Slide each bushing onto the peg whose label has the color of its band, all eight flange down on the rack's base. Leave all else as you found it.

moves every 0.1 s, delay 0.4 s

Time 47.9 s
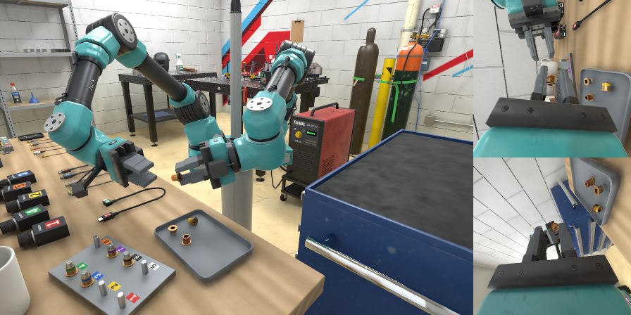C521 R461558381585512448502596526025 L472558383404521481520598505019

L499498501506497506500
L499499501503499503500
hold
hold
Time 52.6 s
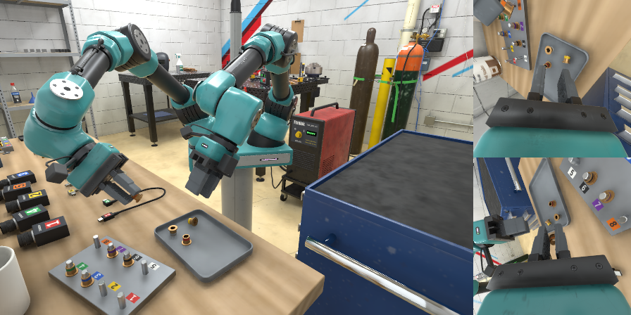C521 R455565369575565484435566464013 L482569379455583466552555565025

R491504492492489514500 L503509497507493484500
R491504492492489515500 L502508498506494484500
R491504492493490515500 L501510498505495488500
R491504492492490514500 L501513498503497493500
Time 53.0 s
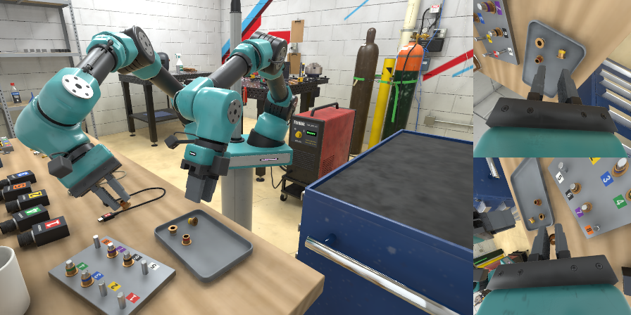C521 R450567365561578486430544444013 L483572378482594473555533577025

R491505492492490514500 L501514498501499496500
R491504492492490514500 L500510499
R492506492494492511500 L500507500
R493509493496495507500 L500503500
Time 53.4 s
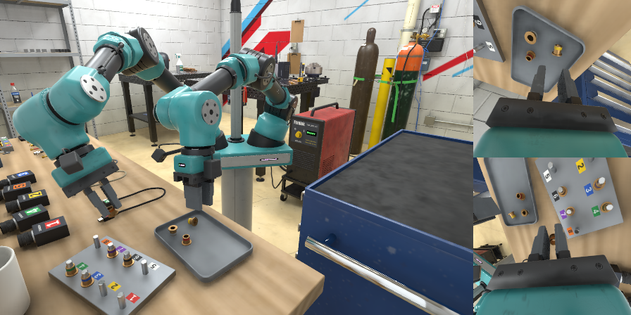C521 R446569361545588484433522429013 L484577377503598480553515583025

R495510495498497504500
R497508497
R499505499
R500503500
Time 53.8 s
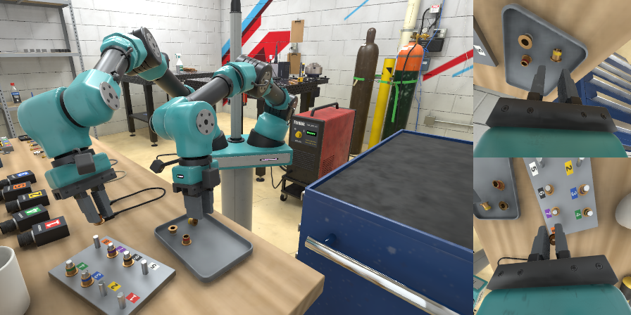C521 R443571358531593480441503419013 L484581376505598481553513583025

hold
R500501500
hold
hold
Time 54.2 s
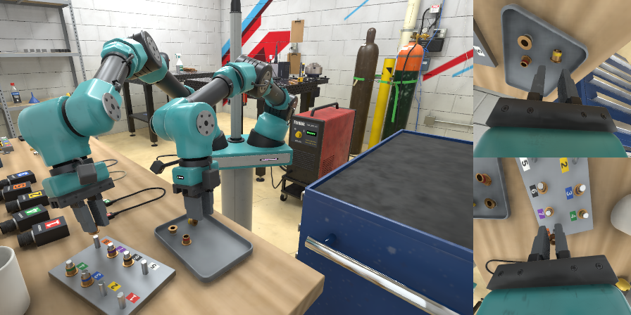C521 R442574357529593480443500418013 L484581376505598481553514583025

hold
R501502499 L499502502500499500500
R502504498 L499504503500498500500
R501505499 L499505502
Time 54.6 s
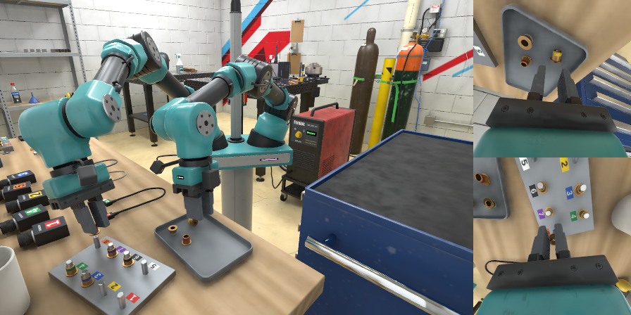C521 R442575357529593480442500418013 L484581376505598481553514583025

R500505500 L500505500
R500505500 L500507499
R500506499 L500509499
R500508500 L499509499
R500509500 L499507499500500500475
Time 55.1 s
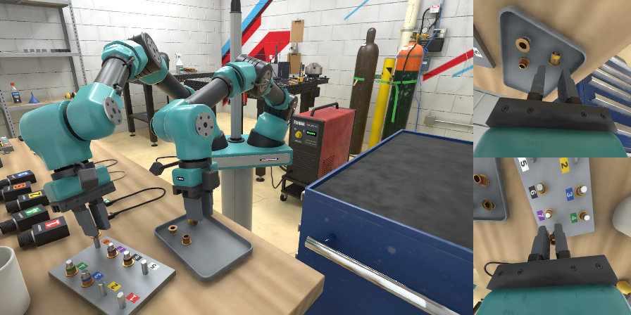C521 R442576357530593480442500418013 L484582377506598481552514584025

R500509500 L500504500
R500509500
R500507500
R500505500
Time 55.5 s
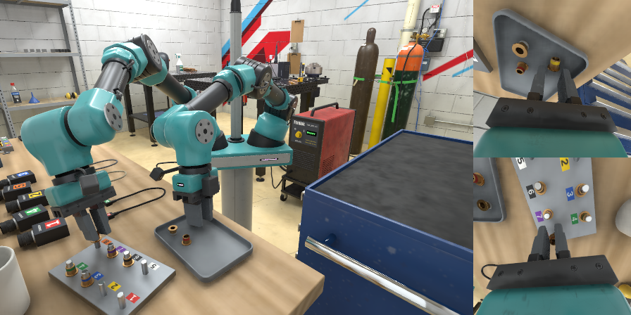C521 R442579356529593480442500418013 L483586377506598481552514584025

hold
R500501500
hold
hold
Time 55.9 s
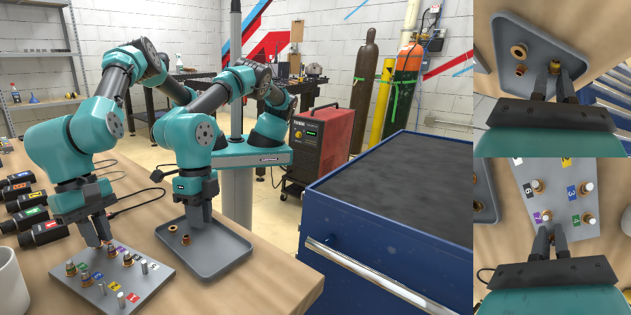C521 R442583356530593480442500418013 L483586377506598481552514584019

R500501500500500500512
hold
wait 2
R500496500 L500495500
R500489501 L499487500501500501500
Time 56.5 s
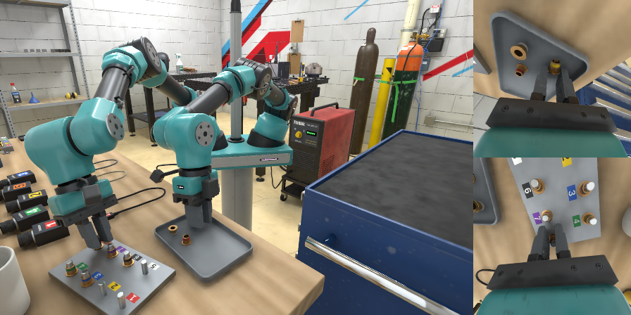C521 R442583356529593480442500418023 L483586377506598481552514584019

R502481502499501498500 L498482500501499505500
R505477503498502493500 L497485501503497511500
R508476506497502489500 L496488502504496515500
R509478509496502487500 L495490502505495517500
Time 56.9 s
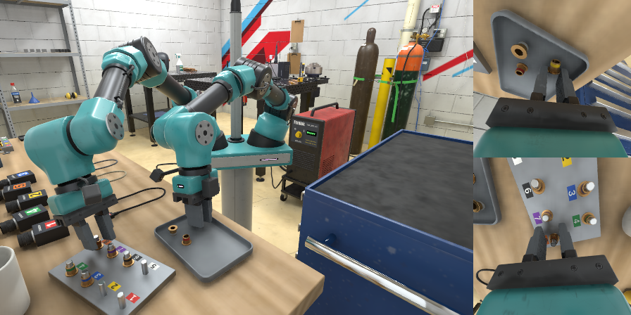C521 R442581357530593480442500418025 L483584377505598481552513584019

R512479512496503486500 L495489502505495517500
R514481515496503485500 L495489502505495517500
R515482516496503485500 L494489502505495518500
R514483516496503486500 L494489502505495518500
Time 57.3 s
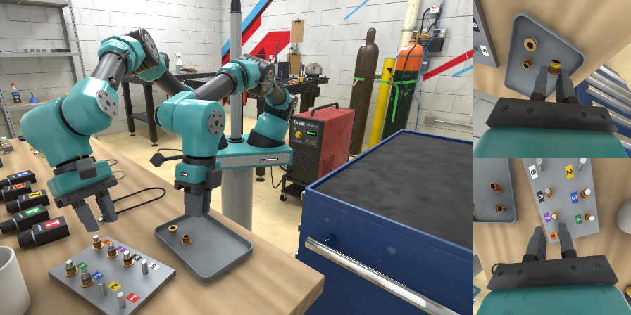C521 R445571359541587474440505420025 L482578377486598486544519588019

R515483517496502486500 L494489503505496517500
R515482517496502485500 L494489503505496517500
R515483516496502485500 L493489503505495517500
R515483516496503485500 L493489503504495517500
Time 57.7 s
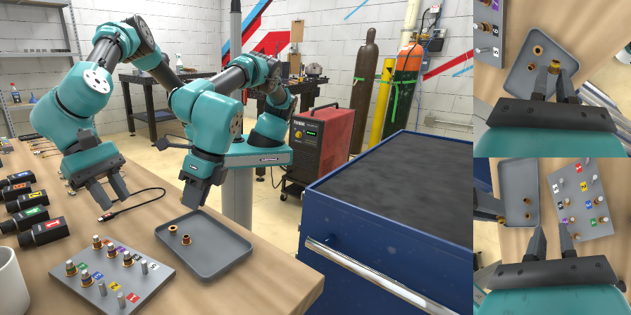C521 R451564366557575467438513423025 L479573378463592491532522592019

R514483517496503486500 L493489503504495517500
R514482517496502486500 L494490503505495518500
R514484516496502486500 L493489503505496517500
R515486515496502486500 L494490503505496516500
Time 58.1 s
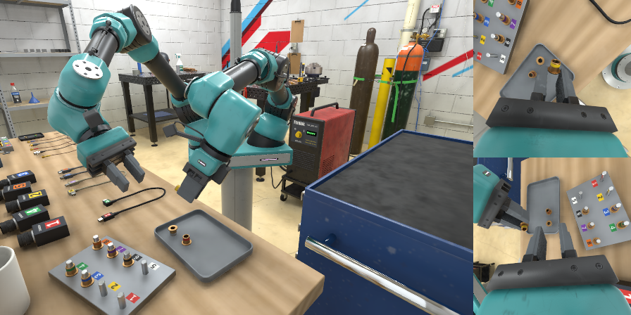C521 R458556373570559460439522424025 L476568380441581494520522596019

R514489513497502489500 L495492502504496513500
R514496509498501493500 L497494501502497510500
R511502505 L498497501501499506500
R508505501 L500499500
